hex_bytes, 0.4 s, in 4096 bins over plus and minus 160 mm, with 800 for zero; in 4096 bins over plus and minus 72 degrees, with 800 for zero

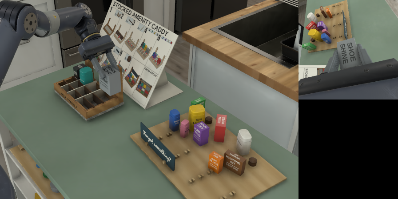R -132 757 1204, 47 64 -60, -79 0 -62, 45. Base. Camera 963, 0 59 81, 100 0 0

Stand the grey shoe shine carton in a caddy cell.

7F68047F38008008009C9805BF4800
